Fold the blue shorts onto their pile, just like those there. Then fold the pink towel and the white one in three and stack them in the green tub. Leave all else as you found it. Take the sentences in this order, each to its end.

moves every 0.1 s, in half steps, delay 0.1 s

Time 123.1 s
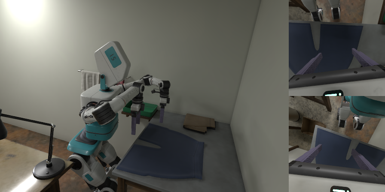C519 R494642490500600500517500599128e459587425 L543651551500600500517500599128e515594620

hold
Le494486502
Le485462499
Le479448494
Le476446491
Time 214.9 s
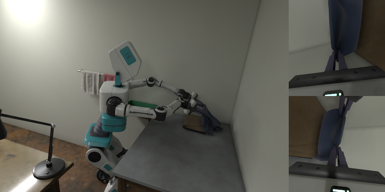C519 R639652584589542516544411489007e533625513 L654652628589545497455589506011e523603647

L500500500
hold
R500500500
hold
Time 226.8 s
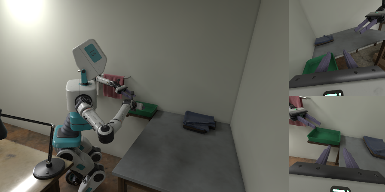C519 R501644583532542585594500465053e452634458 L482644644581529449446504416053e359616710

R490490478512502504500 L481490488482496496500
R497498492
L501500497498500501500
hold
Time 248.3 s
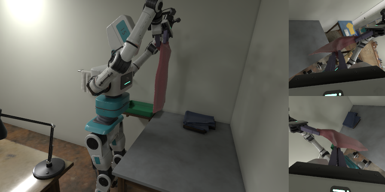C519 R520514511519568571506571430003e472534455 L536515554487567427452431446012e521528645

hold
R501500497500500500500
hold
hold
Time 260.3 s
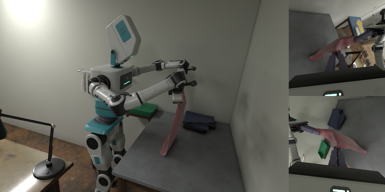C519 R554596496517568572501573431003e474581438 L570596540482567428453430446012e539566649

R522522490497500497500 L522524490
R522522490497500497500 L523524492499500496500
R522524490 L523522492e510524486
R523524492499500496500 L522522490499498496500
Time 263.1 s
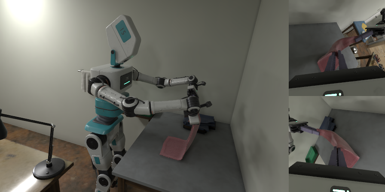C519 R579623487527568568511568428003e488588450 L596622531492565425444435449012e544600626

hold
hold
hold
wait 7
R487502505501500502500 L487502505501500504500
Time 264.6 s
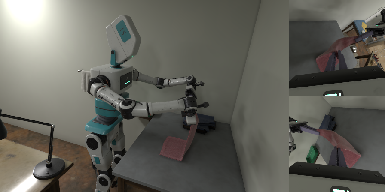C519 R575624488525568569509569428003e484590447 L591623532491566425446434448012e543602629

R470508510502498506500 L470508510502502506500
R472512510502500506500 L472512510502500506500
R474516509502500506500 L474516509502500506500
R475520508 L476520510502500506500
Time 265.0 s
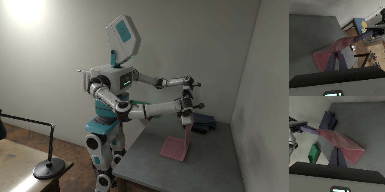C519 R568626490522568569506570429003e479592443 L584625534488567426448432447012e542604633

R475520508501498504500 L476520510
R476520510504500505500 L475518508501500504500
R476520510502500506500 L475520508502500506500
R477518508501500504500 L477520508
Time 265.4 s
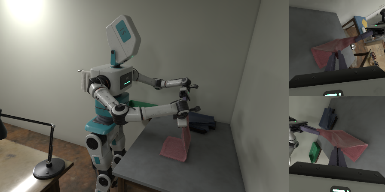C519 R563630492520568571504571430003e476595441 L579630536486567427451431446012e540607637

R475520508501500504500 L476520510501502504500
R474524509502500506500 L474522511502500506500
R474526511 L472526510502500506500
R474528511501500504500 L474528511501500504500
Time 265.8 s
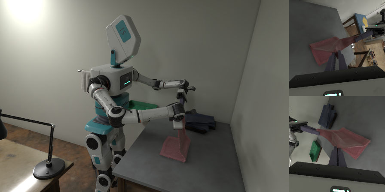C519 R558634494517568571502572431003e472597439 L574634538483567428453430446012e537610641

R472528510502500506500 L474528511501500504500
R472528510502500506500 L472528512502500506500
R472528510501500504500 L472528512502502506500e488506519
R472528512501500504500 L472528512501502504500e489504518
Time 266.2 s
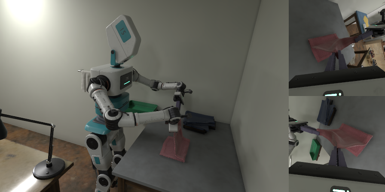C519 R552640497515568572499573432003e467600437 L568640540481567429456429445012e534613645

R474528511502500506500 L474526509501500504500
R474528511504500505500 L474530511502500506500
R474528511504500505500 L474528511502500506500
R472528510501500504500 L472528510
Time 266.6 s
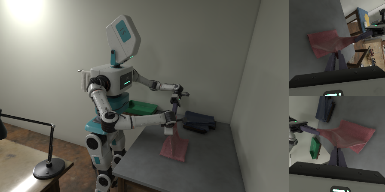C519 R546647499513567573497574433003e463603436 L562647542478567429458428444012e531614649

R472528510501500504500 L472528510501500504500
R472526512501500504500 L472528512502500506500
R472528510502500506500 L472528512
R474528509502500506500 L474526511501500504500
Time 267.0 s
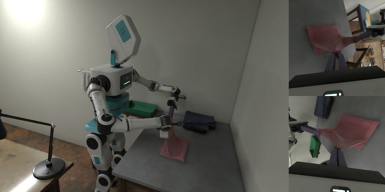C519 R539653501511566574495575434003e459605435 L556653545476567430460428443012e528617652

R474528511 L474526509501500504500
R476526510501500504500 L474526509501500504500
R474526509502500506500 L474528511501500504500
R474526509 L476528510501500504500
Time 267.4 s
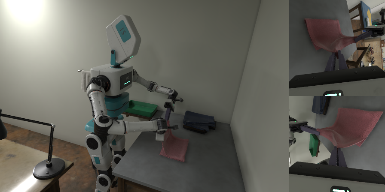C519 R534659503509566575493575434003e455607434 L550659547475568431462427443012e525618655

R474528511501500504500 L475526508501500504500
R474526511501500504500 L474526511503502503500
R475526508501500504500 L474526511503500503500
R475526508501500504500 L474526511501500504500
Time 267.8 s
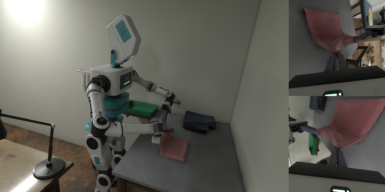C519 R528665506507565575490576435003e452609434 L544665549473568432464427442012e522620658

R474526511502500506500 L474526511501500504500
R474526511 L474526511501500504500
R474526509501500504500 L474528509501500504500
R474526509501500504500 L474526509501500504500
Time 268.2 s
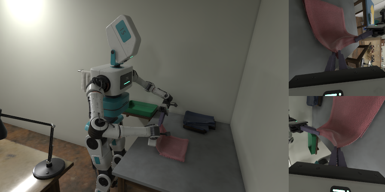C519 R522670508505565576488576436003e449611434 L539670551471568432466427441012e518621660

R474526511501500504500 L474526511501500504500
R476524510501500504500 L476524510501500504500
R475522508501500504500 L475520508501500504500e492498509
R475520508 L475518508501500504500e493496511
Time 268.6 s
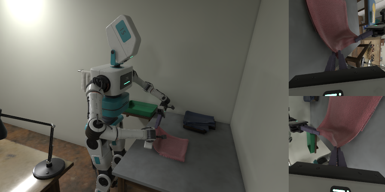C519 R517676510503564577486576437003e446613434 L533676553469567433468426440012e515622662

R476518510501502504500 L476518510
R474518511 L474520511501500502500
R477516508501500502500 L478518510501500504500
R485510505 L485510505
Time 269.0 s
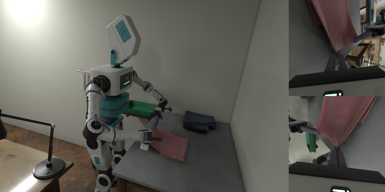C519 R511680512502564577484576437003e443614434 L527680555468567433470426440012e513622665

R494504502501500502500
hold
L500500500
hold
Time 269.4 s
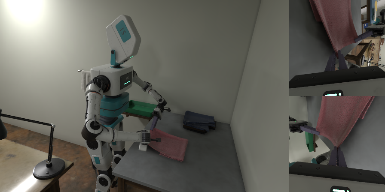C519 R509682512501564577484576437003e443614434 L526681556467567434471426440012e512622665

hold
R494504502 L492504503
R487508505 L487508505
R482510504501500502500 L484510508501500502500
R482510504 L484510508
R483510506503500501500 L483510506
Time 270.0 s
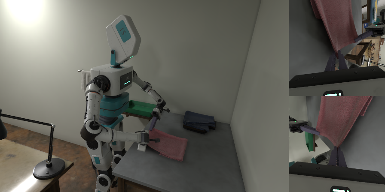C519 R507683513501564577484576437003e441614433 L523683557466567434471426439012e511622666

R483510506 L485510505
R491506503501500502500 L491506505501500502500
R496502501
hold
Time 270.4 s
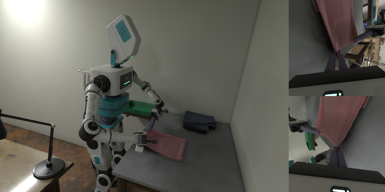C519 R504685514501563578483577438003e440615433 L520685558466567434472426439012e510622667

hold
R500498500500500500518 L499500498500500500518
R501494504 L498494494
R504488507500500500520 L497488492500500500520
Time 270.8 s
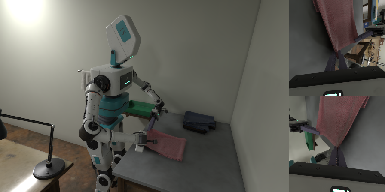C519 R504685514500563578483577438003e440615433 L520685558466567434472426439012e510622667

R503482497 L501482502
R500480483500500500509 L507478514
R500478475 L512476521
R500478475 L512476521
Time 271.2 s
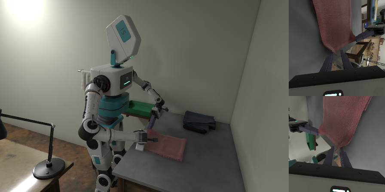C519 R504681512500563578483576438024e439613433 L521680559466567434472426439032e510620668

R499478473 L512476521
R498478475 L512480521500500500503
R499486485 L507488514
R500496494
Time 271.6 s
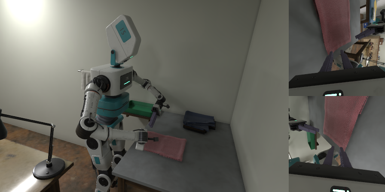C519 R504676507501563578483576438024e437610431 L523676564466567434472426439032e510616672

L500500500
hold
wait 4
L500502500
hold
